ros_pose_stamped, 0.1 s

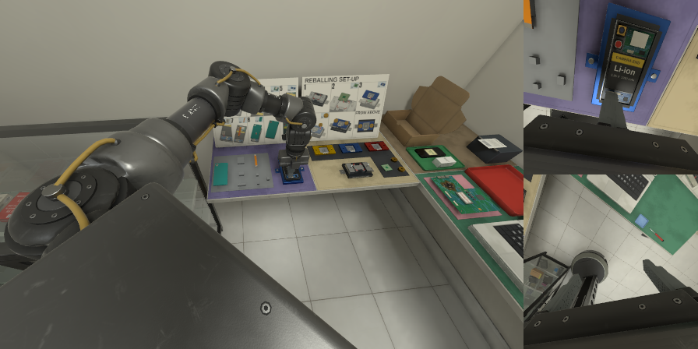R 461 -433 1228, 0 0 -100, 0 -100 0, 110. L 584 253 785, 0 0 -100, 68 -73 -1, 0. Base. Head 37 51. Camera 111 46 1391, 50 38 -77, 60 -80 0
right_pose: {position: {x: 0.4614, y: -0.4334, z: 1.2278}, orientation: {x: 1.000, y: 0.000, z: 0.000, w: 0.000}}
right_gripper: {position: 0.1100}
left_pose: {position: {x: 0.5843, y: 0.2527, z: 0.7854}, orientation: {x: -0.931, y: -0.364, z: 0.001, w: 0.003}}
left_gripper: {position: 0.0000}
base: {forward: 0.0000, left: 0.0000, turn_left: 0.000}
head: {pan: 0.649, tilt: 0.885}

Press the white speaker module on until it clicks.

left_pose: {position: {x: 0.5840, y: 0.2524, z: 0.7781}, orientation: {x: -0.931, y: -0.364, z: 0.001, w: 0.003}}
left_gripper: {position: 0.0001}
base: {forward: -0.0001, left: 0.0000, turn_left: 0.000}
head: {pan: 0.647, tilt: 0.885}
